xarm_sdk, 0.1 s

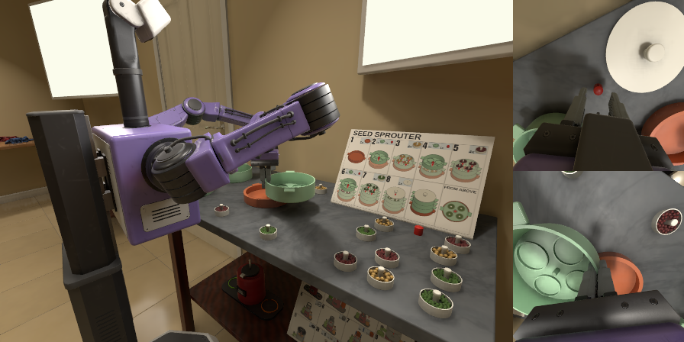R 434 -59 100, 2 -1 -100, -71 70 -2, 7. L 681 198 67, 13 -6 -99, -42 -91 0, 42. Base. Camera -106 -715 396, 58 76 -28, 79 -61 -4
right.set_servo_cartesian([434.0, -58.6, 99.9, -178.8, 0.2, -134.6])
right.set_gripper_position(63)
left.set_servo_cartesian([681.4, 197.7, 67.2, 180.0, -8.5, -24.8])
left.set_gripper_position(384)
base.move(0.0, 0.0, 0.0)

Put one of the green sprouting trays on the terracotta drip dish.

right.set_servo_cartesian([423.5, -23.6, 101.5, -177.9, 0.2, -123.2])
right.set_gripper_position(1)
left.set_servo_cartesian([681.3, 197.5, 67.3, 180.0, -8.5, -24.8])
